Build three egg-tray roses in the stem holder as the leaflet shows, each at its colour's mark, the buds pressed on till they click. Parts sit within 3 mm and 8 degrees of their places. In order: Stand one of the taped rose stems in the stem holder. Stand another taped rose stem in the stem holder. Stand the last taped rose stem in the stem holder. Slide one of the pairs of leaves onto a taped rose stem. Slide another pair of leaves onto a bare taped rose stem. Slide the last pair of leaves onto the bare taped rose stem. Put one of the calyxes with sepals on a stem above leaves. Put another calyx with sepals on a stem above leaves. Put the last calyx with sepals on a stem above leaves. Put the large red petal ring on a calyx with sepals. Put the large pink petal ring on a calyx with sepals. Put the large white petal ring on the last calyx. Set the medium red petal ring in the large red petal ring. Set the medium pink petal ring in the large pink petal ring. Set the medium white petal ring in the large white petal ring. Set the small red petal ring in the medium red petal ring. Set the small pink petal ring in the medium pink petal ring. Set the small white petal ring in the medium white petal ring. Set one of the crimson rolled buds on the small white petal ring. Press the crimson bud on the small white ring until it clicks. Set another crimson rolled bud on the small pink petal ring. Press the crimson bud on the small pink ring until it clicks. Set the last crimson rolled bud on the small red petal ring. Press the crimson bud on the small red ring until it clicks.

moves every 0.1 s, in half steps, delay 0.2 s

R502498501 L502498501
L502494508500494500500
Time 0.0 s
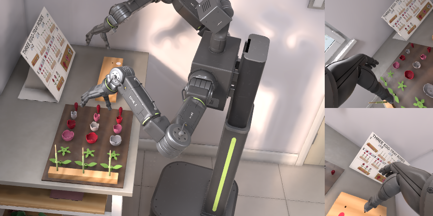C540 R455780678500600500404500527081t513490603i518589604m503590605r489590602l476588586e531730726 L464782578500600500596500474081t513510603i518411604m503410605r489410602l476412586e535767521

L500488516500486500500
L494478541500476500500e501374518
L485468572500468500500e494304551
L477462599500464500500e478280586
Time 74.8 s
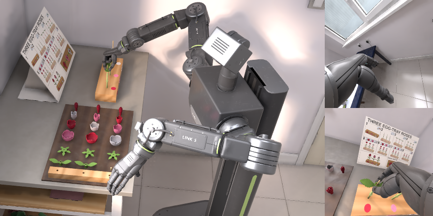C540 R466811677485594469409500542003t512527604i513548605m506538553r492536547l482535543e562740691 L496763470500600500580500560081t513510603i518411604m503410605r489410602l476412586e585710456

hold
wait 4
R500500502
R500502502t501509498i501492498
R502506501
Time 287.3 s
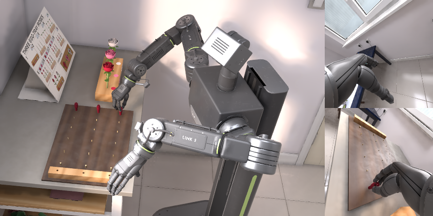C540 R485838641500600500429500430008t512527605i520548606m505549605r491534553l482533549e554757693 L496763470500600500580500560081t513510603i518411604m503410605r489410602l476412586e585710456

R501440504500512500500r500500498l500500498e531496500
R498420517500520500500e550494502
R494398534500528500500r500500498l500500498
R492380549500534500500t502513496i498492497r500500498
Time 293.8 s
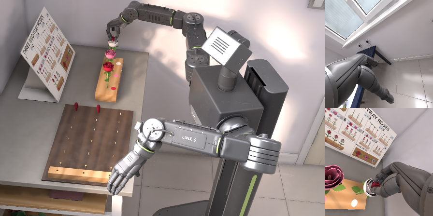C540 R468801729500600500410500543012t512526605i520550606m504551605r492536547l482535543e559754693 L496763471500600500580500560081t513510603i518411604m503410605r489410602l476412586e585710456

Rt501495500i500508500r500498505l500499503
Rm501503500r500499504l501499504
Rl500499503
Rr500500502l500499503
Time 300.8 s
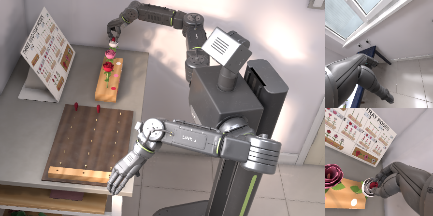C540 R468801730500600500410500543010t512524605i520548606m506545605r492534555l482533550e559755693 L496763471500600500580500560081t513510603i518411604m503410605r489410602l476412586e585710456

Ri499494498l500500498
Rr500500498
Rr500500498l500500498
hold
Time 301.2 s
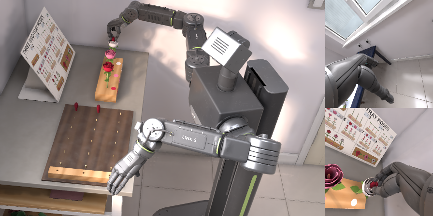C540 R468801730500600500410500543008t512526604i520549606m505545605r492534552l482533547e559755693 L496763471500600500580500560081t513510603i518411604m503410605r489410602l476412586e585710456

hold
R502496500r499501499l500501499
R502494500t501508498
R502490500i498494498r500501499
R504490499r500501498l500501499
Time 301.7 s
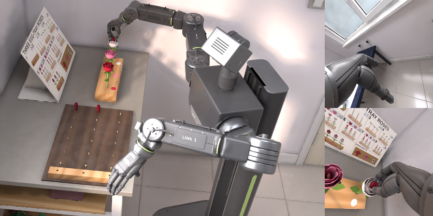C540 R468801730500600500410500543008t512526604i521549606m505545605r492534550l482533546e559755693 L496763471500600500580500560081t513510603i518411604m503410605r489410602l476412586e585710456

R503492497i498493498
hold
hold
hold
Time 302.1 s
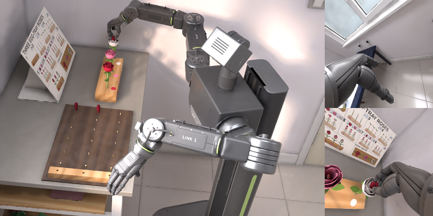C540 R468800730500600500410500543008t512526604i520549606m505545605r492535548l482534544e559754693 L496763471500600500580500560081t513510603i518411604m503410605r489410602l476412586e585710456

hold
R502498500
R500500502
hold
R500502502
R500502502
R502504501
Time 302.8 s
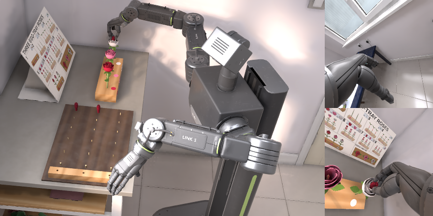C540 R468800730500600500410500543008t512526604i520549606m505545605r492535548l482535544e559755693 L496763471500600500580500560081t513510603i518411604m503410605r489410602l476412586e585710456

hold
hold
hold
hold
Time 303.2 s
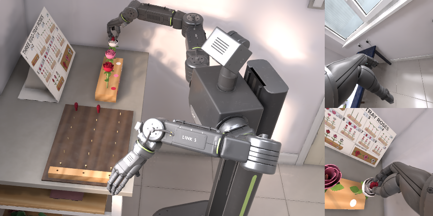C540 R468801730500600500410500543008t512526604i520549606m505545605r492535548l482535544e558755693 L496763471500600500580500560081t513510603i518411604m503410605r489410602l476412586e585710456

Rt500504499i500496499m501500500
Rt501500500i500499500m500499500
Rt500499500i500501500m500501500
Rt500498500i499502500m500502500
Rt500498500i499503500m500503500
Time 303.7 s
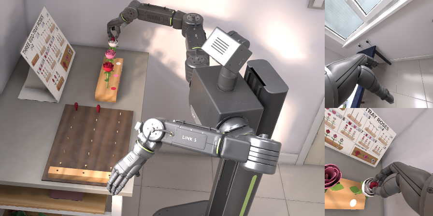C540 R468801730500600500410500543009t512525605i520549607m505545605r492535548l482535544e558755693 L496763471500600500580500560081t513510603i518411604m503410605r489410602l476412586e585710456

Rt500497500i499503500m500504500
Rt500493500i500510499m500511500r500499502l500499502
Rt501495500i500508499m500511500r500498503
Rt501498500r500499505
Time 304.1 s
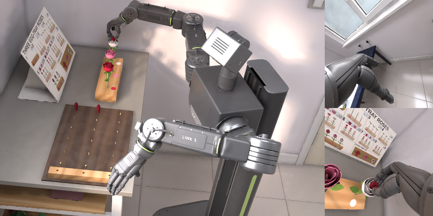C540 R468801730500600500410500543014t512523605i519552607m505548605r492535548l482535544e558755693 L496763471500600500580500560081t513510603i518411604m503410605r489410602l476412586e585710456

Rt501501500l500500501
Rr500500503l501500501
Ri501499500
R501490498m500501500r500500502l500500501
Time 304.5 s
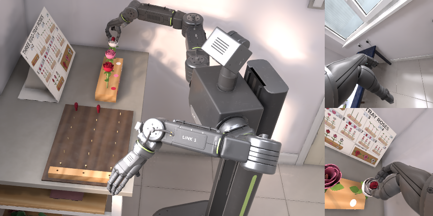C540 R468801730500600500410500543028t512519605i519560606m505558605r492534553l481534546e558755693 L496763471500600500580500560081t513510603i518411604m503410605r489410602l476412586e585710456

R503478497l500500501
R503464497l500500501
R504456499l500500501
R502460500l500500501
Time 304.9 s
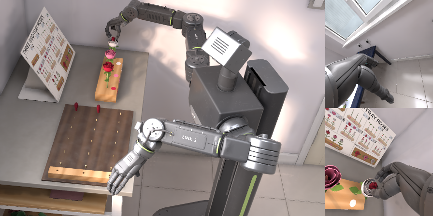C540 R468799730500600500410500543027t512519605i520559606m505559605r492534555l482533548e558755693 L496763471500600500580500560081t513510603i518411604m503410605r489410602l476412586e585710456

R502472500l500500501
hold
hold
hold
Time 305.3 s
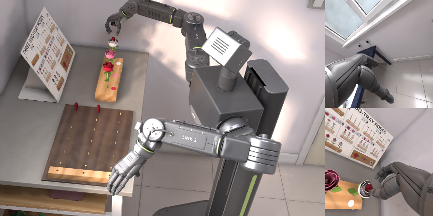C540 R468794730500600500410500543027t512519605i520559606m505559605r492534556l482533549e558754693 L496763470500600500580500560081t513510603i518411604m503410605r489410602l476412586e585710456

Rl501500501
R502498493
R501498471500498500500
R497498441500494500500l500499500
R495498406500490500500e523500500
R492498380500488500500
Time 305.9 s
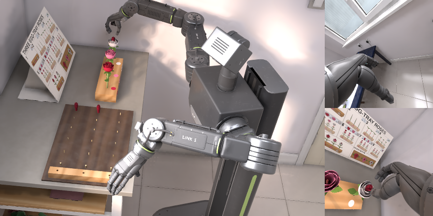C540 R468794729500600500410500543027t512519605i520559606m505559605r492534556l482533550e559754693 L496763471500600500580500560081t513510603i518411604m503410605r489410602l476412586e585710456

R493498366498488500500
R491498360498488500500
R491498358498488500500
R491498358500486500500
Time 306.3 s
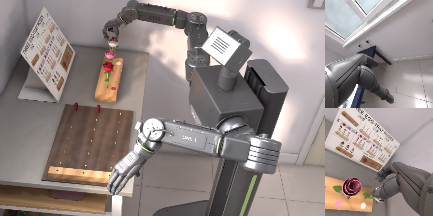C540 R466794712500600501407499538027t513519605i520559606m505559605r492534556l482533550e562753693 L496763470500600500580500560081t513510603i518411604m503410605r489410602l476412586e585710456

R491498358498486500500
R491498358498486499500e467508500
R491504358498486499500
R492514362500486498500
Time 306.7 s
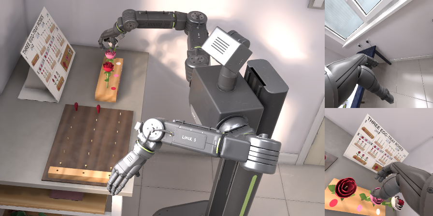C540 R464794689499600501405499531027t513519605i520559606m505559605r492534556l482533550e561752693 L496763470500600500580500560081t513510603i518411604m503410605r489410602l476412586e585710456

R491534368500486500500
R494556378498486500500
R493582392498484500500
R495600408498484500500
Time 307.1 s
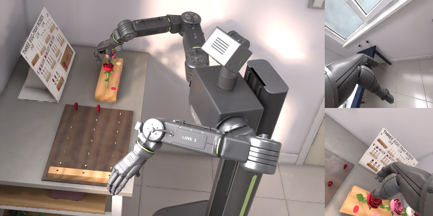C540 R462796667500600501403500524027t513519605i520559606m505559605r492534556l482533550e554753692 L496763470500600500580500560081t513510603i518411604m503410605r489410602l476412586e585710456

R497612422498486500500
R497616433498488500500
R500602444500488500500
R501582456500490500500
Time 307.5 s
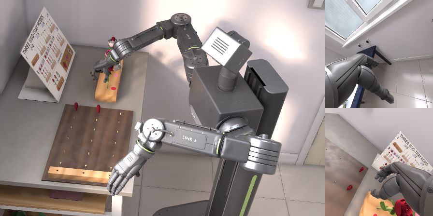C540 R460811650500600500401500515027t513519605i520559606m505559605r492534556l482533550e544756691 L496763470500600500580500560081t513510603i518411604m503410605r489410602l476412586e585710456

R501550473
R503524487
hold
hold
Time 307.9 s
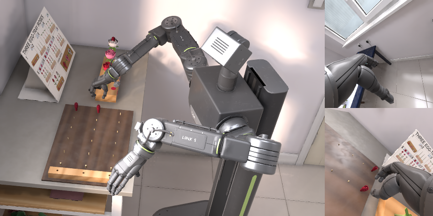C540 R459826642500600500400500510027t513519605i520559606m505559605r492534556l482533550e537759689 L496763470500600500580500560081t513510603i518411604m503410605r489410602l476412586e585710456

hold
R500516498
R500536498
R500548498
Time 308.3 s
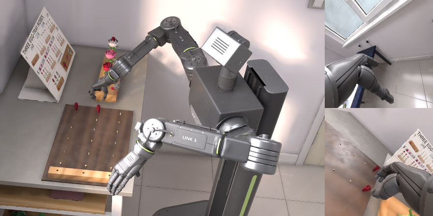C540 R460827642500600500400500509027t513519605i520559606m505559605r492534556l482533550e536759689 L496763470500600500580500560081t513510603i518411604m503410605r489410602l476412586e585710456

R502550500
R502542500
R504534499
R504522499
